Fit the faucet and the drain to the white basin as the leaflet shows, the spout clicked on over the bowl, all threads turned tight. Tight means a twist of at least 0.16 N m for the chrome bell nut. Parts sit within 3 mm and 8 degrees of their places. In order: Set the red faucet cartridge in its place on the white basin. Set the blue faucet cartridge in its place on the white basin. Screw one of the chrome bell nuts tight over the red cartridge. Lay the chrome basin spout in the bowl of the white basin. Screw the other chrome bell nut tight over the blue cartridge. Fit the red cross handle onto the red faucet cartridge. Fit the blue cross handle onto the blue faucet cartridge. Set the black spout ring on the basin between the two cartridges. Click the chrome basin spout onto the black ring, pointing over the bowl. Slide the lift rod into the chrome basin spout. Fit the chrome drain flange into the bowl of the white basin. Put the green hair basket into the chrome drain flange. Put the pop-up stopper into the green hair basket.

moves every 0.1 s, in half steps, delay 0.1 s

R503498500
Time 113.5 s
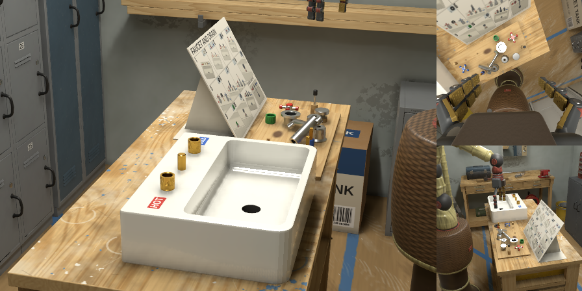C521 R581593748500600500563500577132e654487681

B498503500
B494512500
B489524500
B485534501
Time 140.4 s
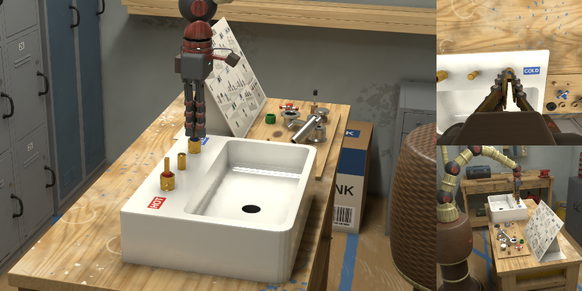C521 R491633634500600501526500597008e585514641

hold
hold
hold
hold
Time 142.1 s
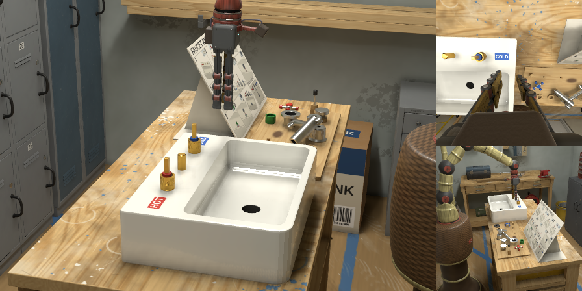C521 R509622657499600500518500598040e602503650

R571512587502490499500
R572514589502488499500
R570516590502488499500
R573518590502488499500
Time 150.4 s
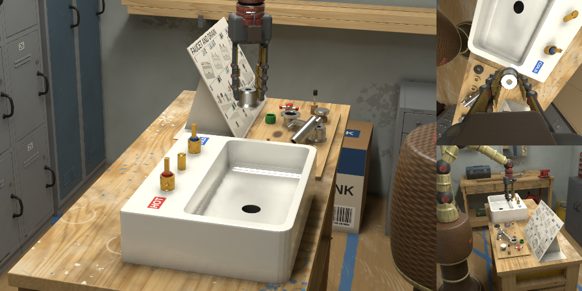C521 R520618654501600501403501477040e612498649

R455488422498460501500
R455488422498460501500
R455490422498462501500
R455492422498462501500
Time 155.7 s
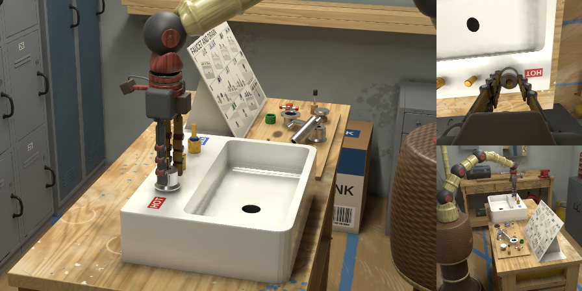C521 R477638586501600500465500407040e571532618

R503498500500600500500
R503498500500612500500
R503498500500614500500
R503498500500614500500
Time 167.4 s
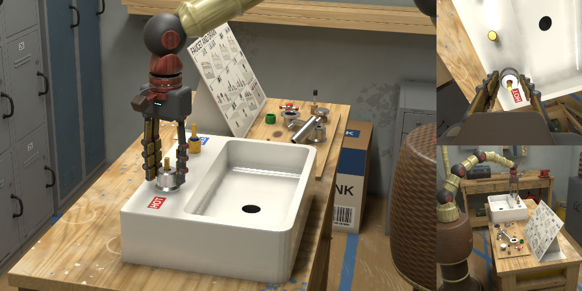C521 R477639586501600500590499456051e571532618

R503496500500388500500
R504496502500388500500
R504496502500388500500
R503496500500388500500
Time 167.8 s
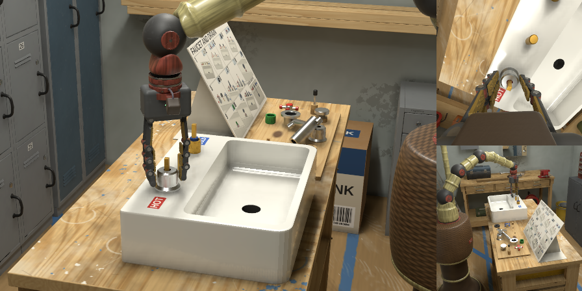C521 R477639586501600500593499536051e571532618

R503496500497390500500
R504496499499390498500
R504496502500388500500
R504496499498388501500
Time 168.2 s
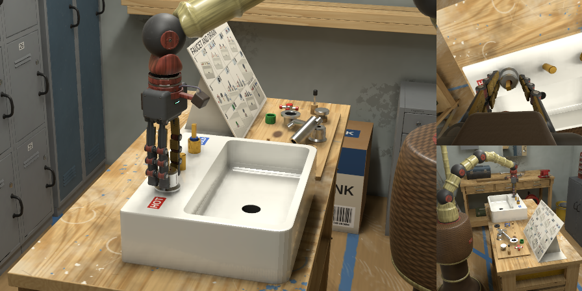C521 R477639586501600500538499593051e571532618

R503496500498388501500
R503496500500388500500
R503494500500388500500
R504496499500390500500
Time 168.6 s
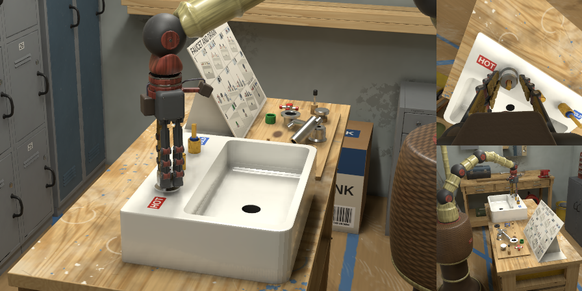C521 R477639586501600500458500591051e571532618

R503496500498390501500
R503496500498388501500
R504496502500388500500
R506496501500388500500
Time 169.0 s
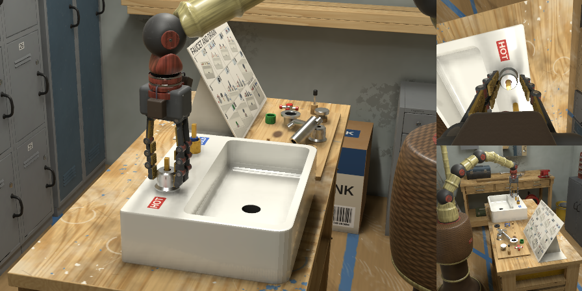C521 R477639586501600500405501531051e571532618

R504496499498388501500
R503496500498388501500
R503496500500404500482
R503494500500430500500
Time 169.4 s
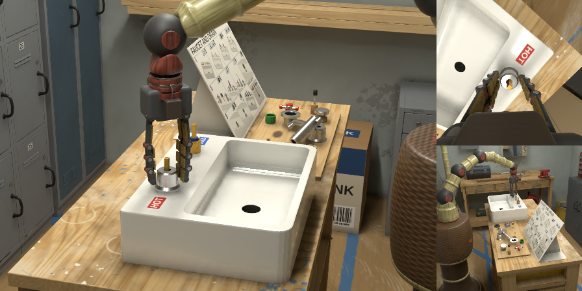C521 R477639586501600500412500453051e571532618

R503496500500458500500
hold
R504496499500496500500
hold
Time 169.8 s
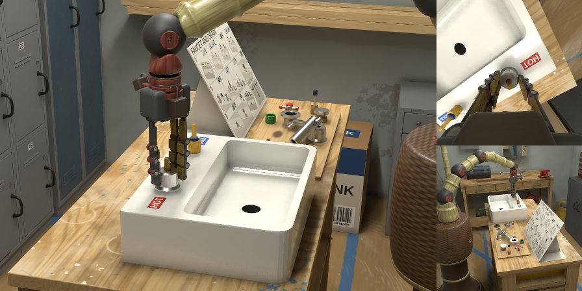C521 R477639586501600500427501432041e571532618

hold
hold
R506496501498500501492
hold
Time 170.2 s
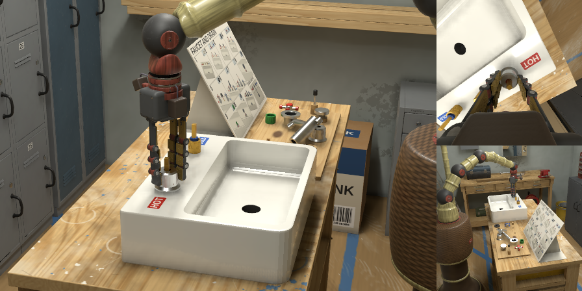C521 R477639586501600500427501432040e571532618

hold
R504496499500518500500
R504496499500542500500
R504496499500572500500
R504496499501596502500
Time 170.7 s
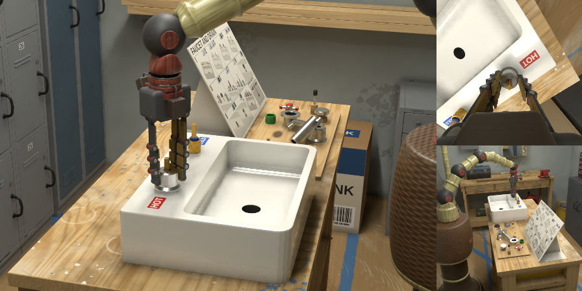C521 R477639586501600500418501442040e571532618

R504496499501610502500
R504496499500612500500
R503496500500614500500
R502496499500614500500
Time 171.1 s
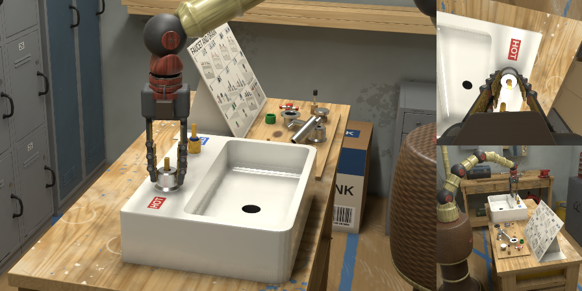C521 R477639586501600500401501513040e571532618

R502496499500612500500
R502496499501612502500
R502496499501612502500
R502496499501612502500
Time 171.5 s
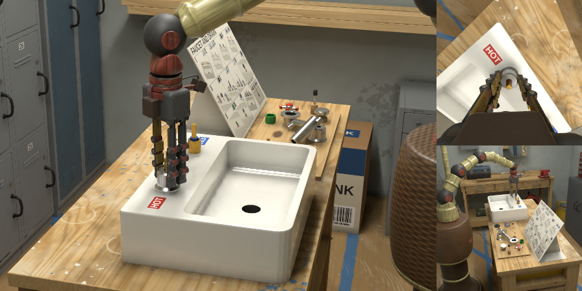C521 R477639586501600500442500582040e571532618

R500496500501612502500
R500496500501612502500
R500496500503612500500
R500496500503612500500
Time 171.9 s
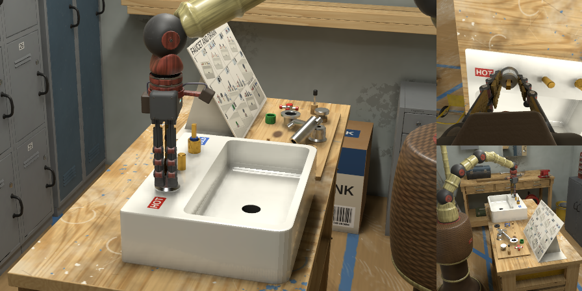C521 R478639586501600499520500598040e571532618

R500496500503610500500
R500496503503610500500
R500496503503612500500
R500496503502612499500
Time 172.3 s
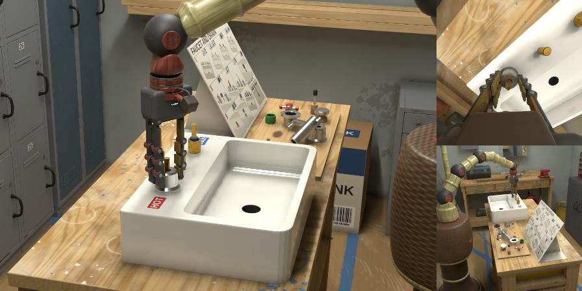C521 R478639585501600499585500553040e571532618

R500496503502612499500
R501496504502612499500
R502496503502612499500
R502496503502608499500
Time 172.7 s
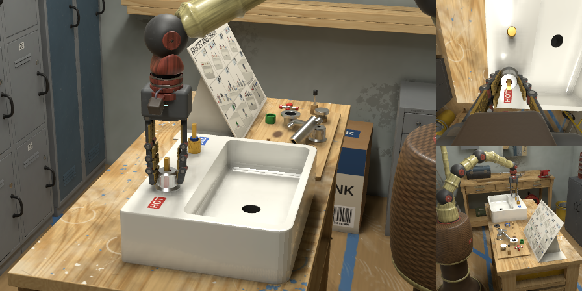C521 R477639585500600499597500474040e572532618

R502496503502584499500
R502496503502556499500
R502496503500530500500
hold
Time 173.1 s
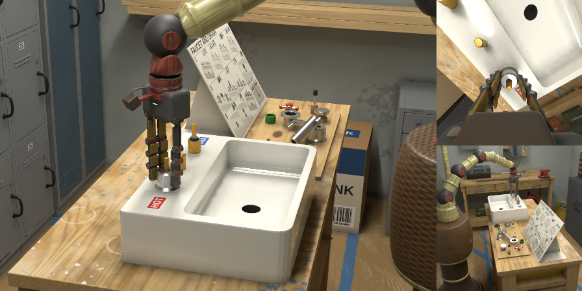C521 R477639585500600500563500423040e571532618

hold
R503496505500500500511
hold
hold
hold
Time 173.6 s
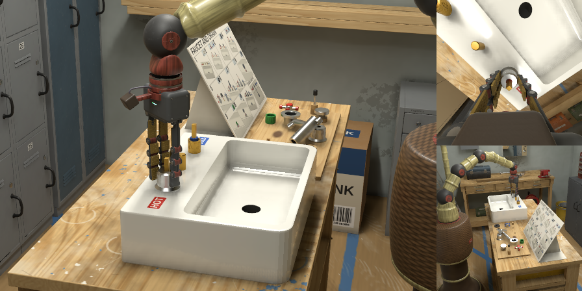C521 R477639585500600500559500419040e572532618

hold
R503494500500498500500
R503494498500496500500
R503496498500482500500
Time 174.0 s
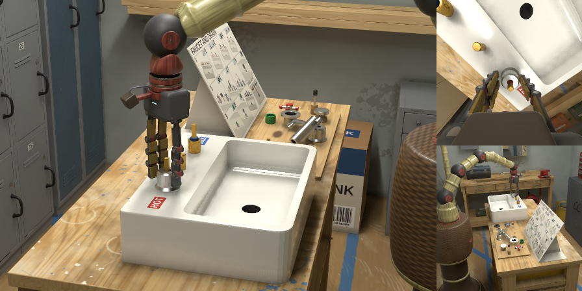C521 R477639586500600500559500420051e571532618

R504496499500460500500
R504496502500430500500
R504496502500404500500
R503496500500392500500
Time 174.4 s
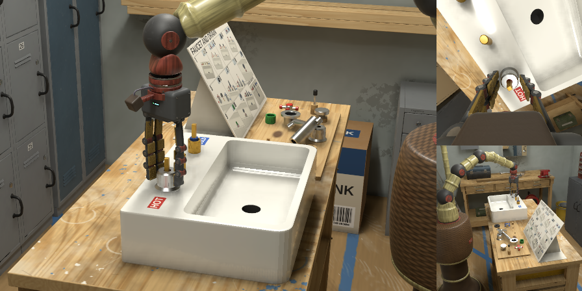C521 R477639586501600500580500440051e571532618

R504496499500390500500
R504496499499388498500
R504496502499388498500
R501496502498390501500
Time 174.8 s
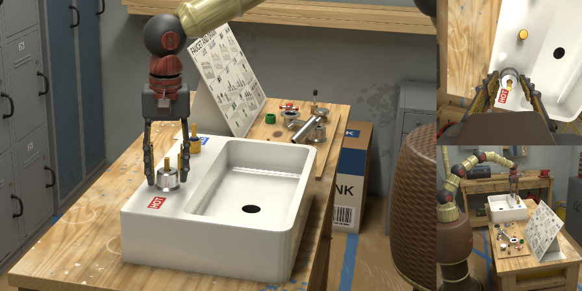C521 R477639586501600500599499516051e571533618

R503496500498390501500
R506496501500388500500
R504496499500388500500
R503496500500390500500
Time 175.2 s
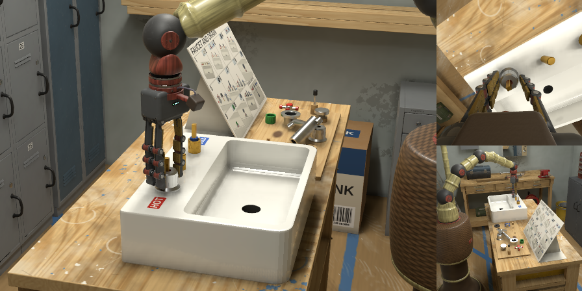C521 R477639586501600500556499583051e571532618

R503496500500390500500
R503496500500390500500
R503496500498388501500
R504496502498388501500
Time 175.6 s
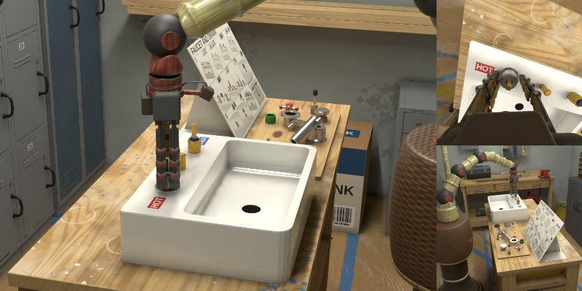C521 R477639586501600501479500598051e571532618

R504496502500390500500
R503496500500390500500
R502496499500388500500
R504496499500388500500
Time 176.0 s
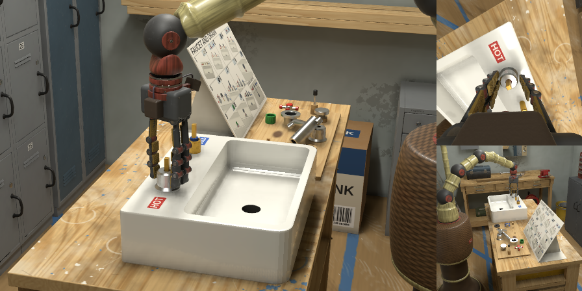C521 R477639586500600500415500552051e571532618

R504496499500390500500
R506496501498390501500
R503496500498390501500
R503494500500388500500
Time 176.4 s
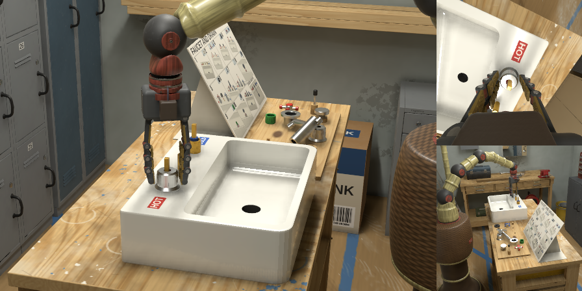C521 R477639586500600500404500473051e571532618

R503494500500388500500
R503496500500390500500
R504496502500394500482
R504496499500416500500
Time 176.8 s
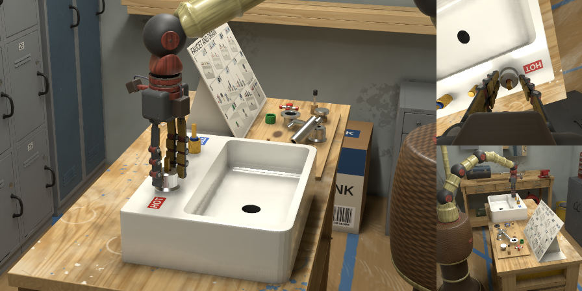C521 R477639586501600500453500412051e571532618

R504496499498444501500
R503496500498472501500
R504496502500490500500
hold
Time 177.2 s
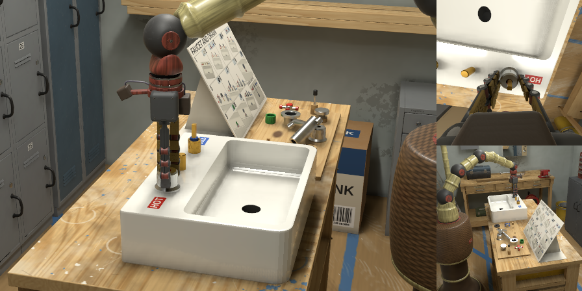C521 R477639586500600500496500400044e571532618

hold
hold
R504496502500500500492
hold
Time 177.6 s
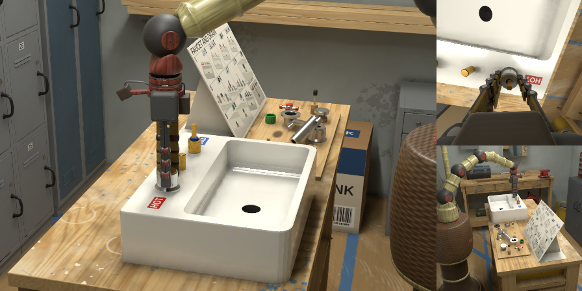C521 R477639586501600500497500400040e571532618

hold
R504496502500518500500
R504496502500542500500
R504496502500572500500
R504496502500596500500
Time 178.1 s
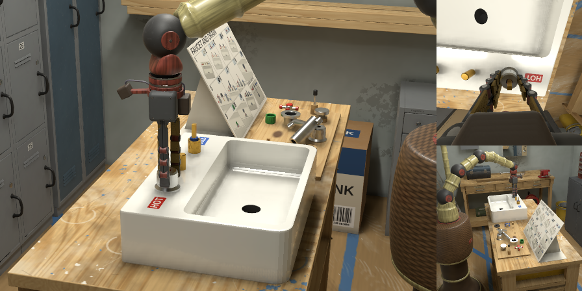C521 R477639586501600500483500401040e571532618

R504496502500608500500
R503496500502610499500
R503496500502610499500
R503496500502612499500
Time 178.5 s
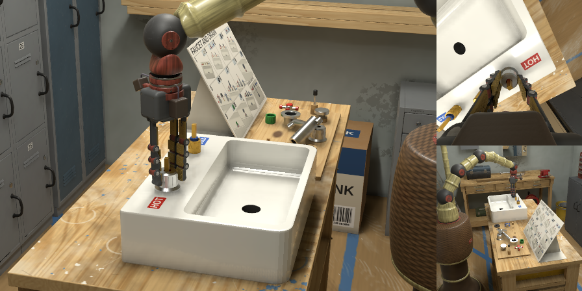C521 R477639586500600500421500439040e571532618

R503496500502612499500
R503496500502610499500
R503496500502610499500
R502496499502610499500
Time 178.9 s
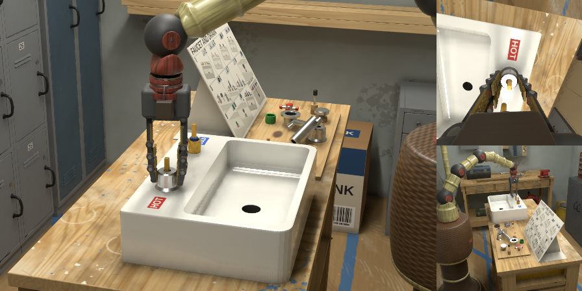C521 R477639586500600500401500515040e571532618

R502496499500610500500
R502496499500610500500
R500496500500612500500
R500496500500612500500
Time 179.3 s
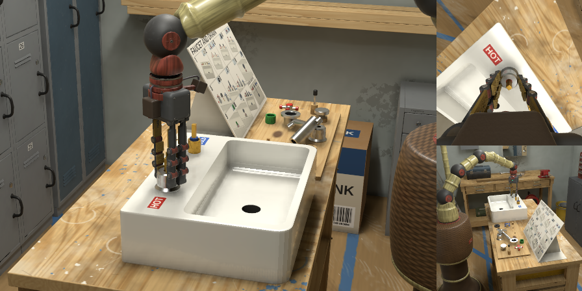C521 R477639586501600500442500582040e571533618

R500496500501610502500
R500496500501606502500
R501496502501588502500
R501496502501568502500
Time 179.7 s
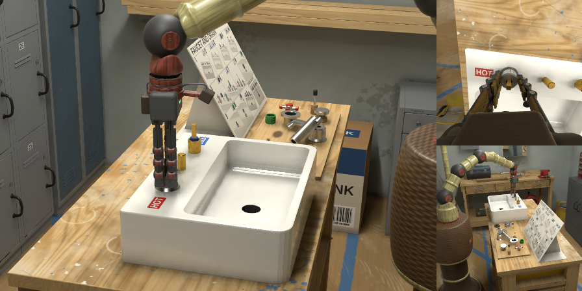C521 R478639586501600500518500598040e571533618

R501496502503558500500
R501496502503556500500
R501496502503554500500
R501496502503552500500
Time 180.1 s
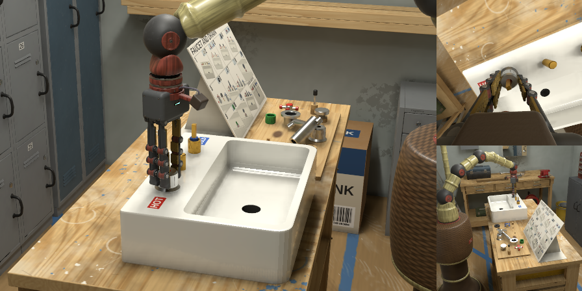C521 R478639586501600500560500580040e571533618

R500496503501534502500
R501496502500516500500
hold
R503496500
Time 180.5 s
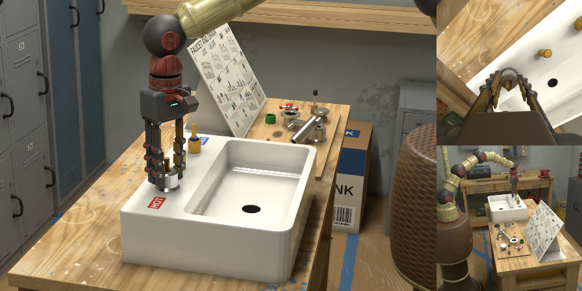C521 R477639586501600500577499563040e571533618

R503496500500500500518
hold
hold
hold
hold
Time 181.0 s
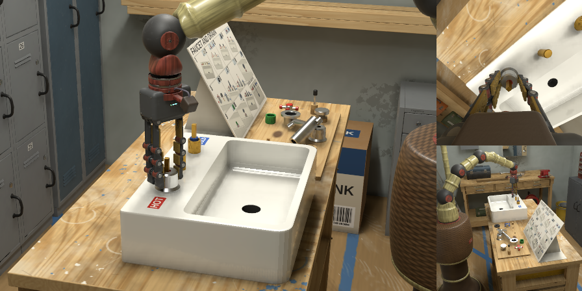C521 R477639586501600500577499563045e571533618

hold
hold
hold
R503494500
R503480500
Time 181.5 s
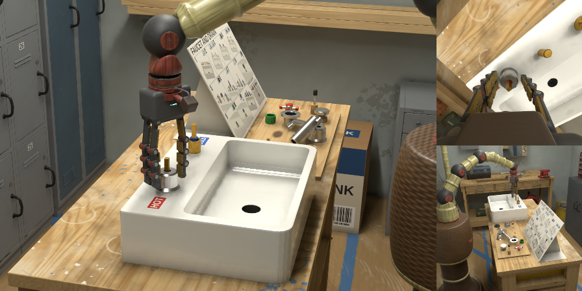C521 R477639586501600500577499563058e571533618

R504462502
R506432505
R513414515499496498500
R525410536496488498500
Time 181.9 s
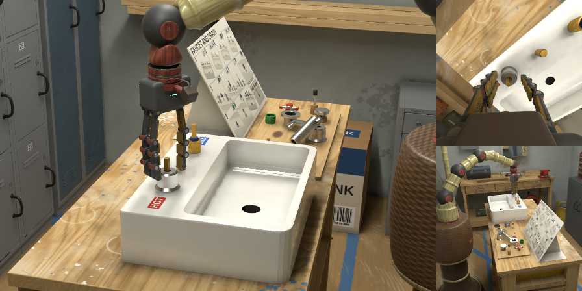C521 R477632586501600500577499563058e573530619

R540424560494482495490
R549442580491476491500
R555462589489472488500
R556480593489470488500
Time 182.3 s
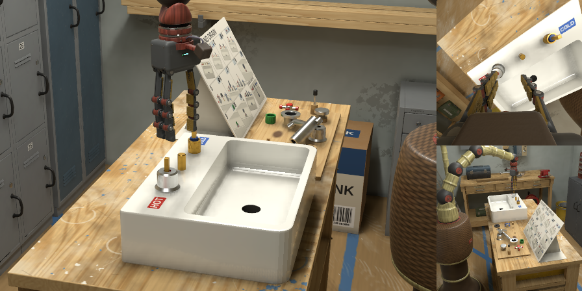C521 R484616597504600496569500572058e580519627

R558492593489470488500
R560500595491470487500
R560504595492470489500
R560508595490470490500
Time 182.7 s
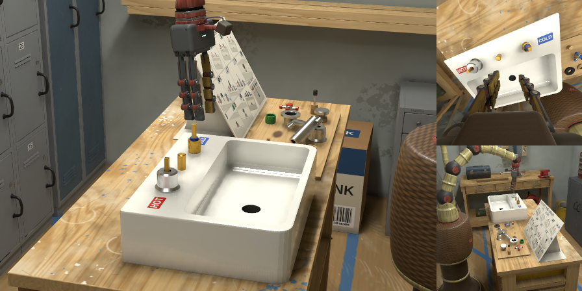C521 R496614617514598490552502586048e586513638

R560512595489470488500
R560514595491470487500
R558520593492470489500
R557522592490470490500
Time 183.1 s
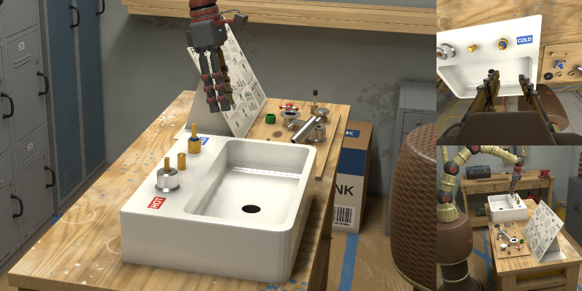C521 R507617637524596486532506594048e589510647

R560522592490470490500
R560524592492470489500
R559526591492470489500
R559530591492470489500
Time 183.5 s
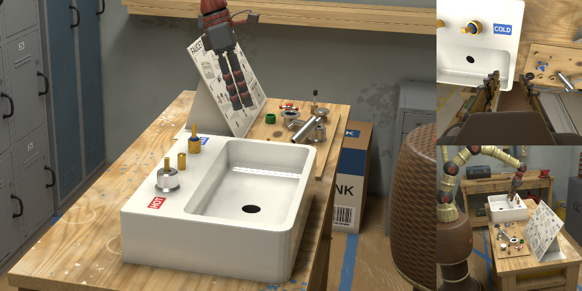C521 R519622657534593485512512599048e590511655

R557530592490470490500
R557532592490470490500
R558534589492470489500
R559536588492470489500
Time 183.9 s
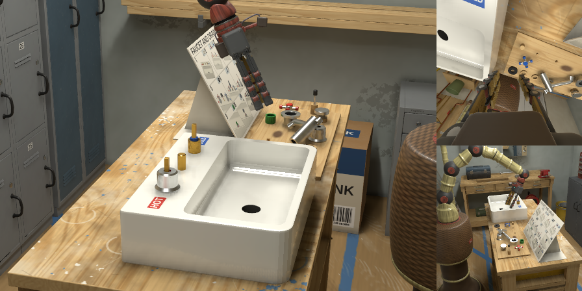C521 R531629676544589486491520598048e589513663

R558538589490470490500
R557540587490470490500
R555542586492470489500
R556546583493472490500
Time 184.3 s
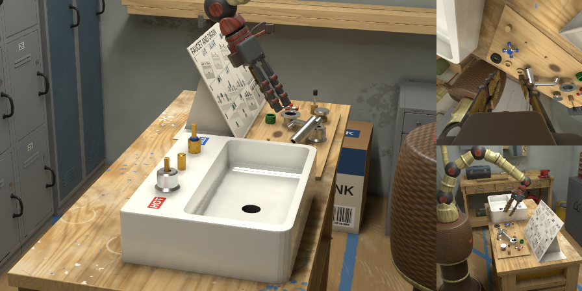C521 R542637695553584489473529592048e587518672

R554548577494474492500
R548546564495482493500
R538540547498488497500
R525532529
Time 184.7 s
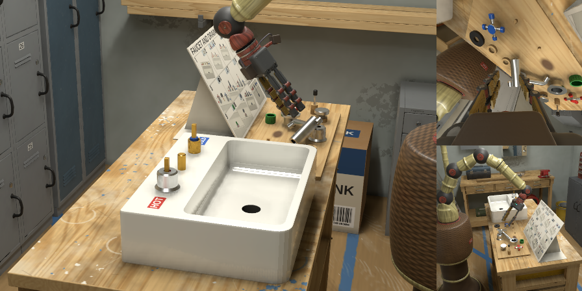C521 R553647710560580494460536584048e585523680

R518522515
R509510506
hold
hold
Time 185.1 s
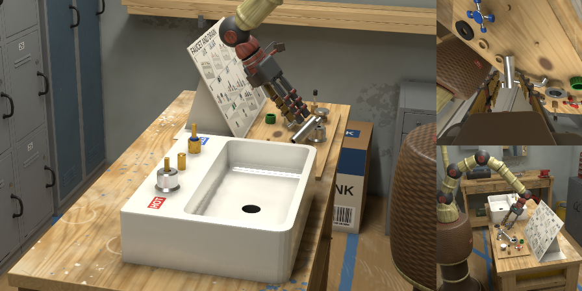C521 R557653715560580495458537583048e585526683

hold
hold
R502498499
R502500499
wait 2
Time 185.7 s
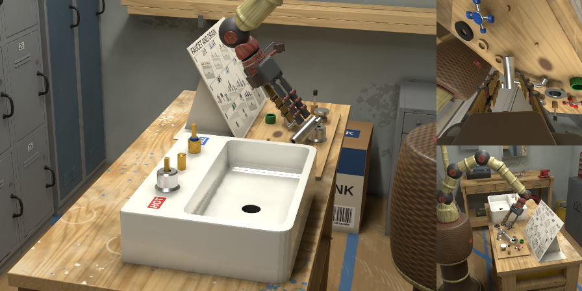C521 R557653714560580496458536583048e584526682

hold
R510508500
R519520499
R526528499
R526528499500498500500
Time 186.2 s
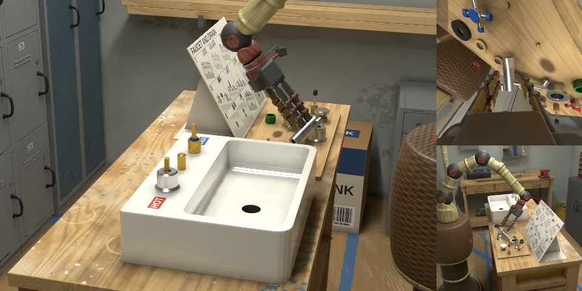C521 R559656714560580496458536583048e584526683

R523526498
R519518499500500500500
R512508499
hold
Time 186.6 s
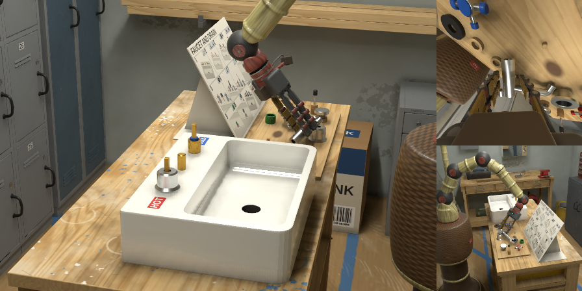C521 R563661714561580496457537583048e584528684

hold
R503496500500500500460
R503496500500500500460
R503498500500500500460
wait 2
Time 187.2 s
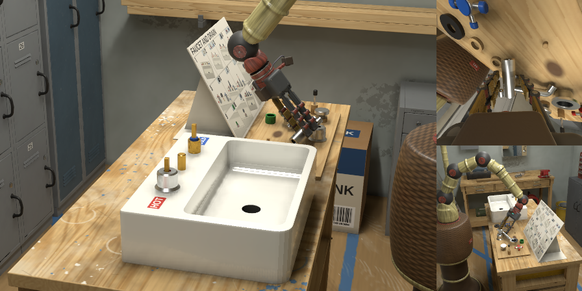C521 R563662714561579496457537583048e584528684

R503496500500500500460
R503496500500500500460
hold
hold
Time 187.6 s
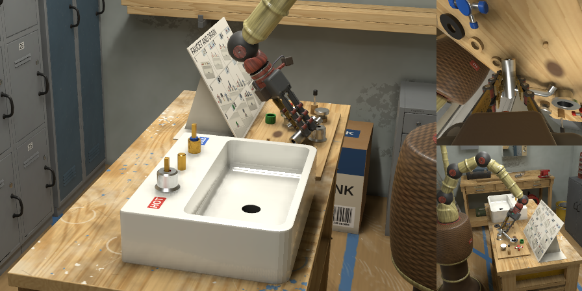C521 R563662714561579496457537583031e584528684

hold
hold
hold
hold
